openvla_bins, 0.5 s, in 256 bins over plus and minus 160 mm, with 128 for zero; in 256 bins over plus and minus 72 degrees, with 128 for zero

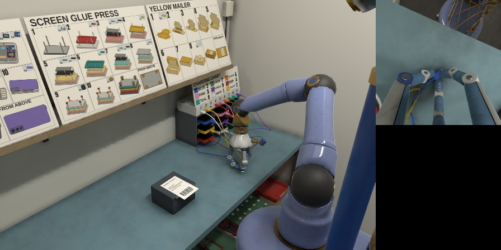R 223 175 1305, 4 97 25, -79 19 -58, 16, tips 0 -17 146, 13 8 145, -13 9 146. Base. Camera 759, 0 -89 -45

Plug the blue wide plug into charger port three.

116 147 92 129 171 150 1 128 128 128 128 128 128 128 128 128 128 128 128
